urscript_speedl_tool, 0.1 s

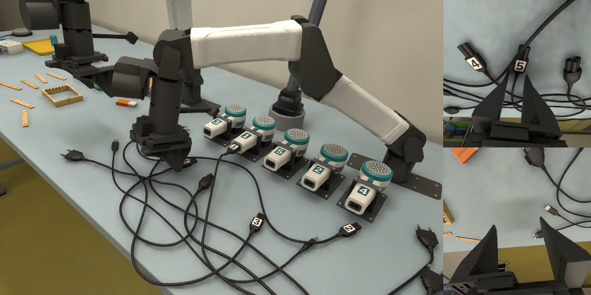R -276 310 698, -4 100 -6, 82 0 -57, 75. L -75 404 532, -14 98 -11, 58 -1 -81, 28. Camera 1269, 3 55 83, 100 -6 0

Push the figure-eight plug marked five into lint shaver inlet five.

speedl(in_tool([0.000, 0.000, 0.000, 0.00, 0.00, 0.00]), a=5) # right
rq_move(0) # right
speedl(in_tool([0.022, 0.007, 0.006, 0.00, -0.01, -0.04]), a=5) # left
rq_move(160) # left
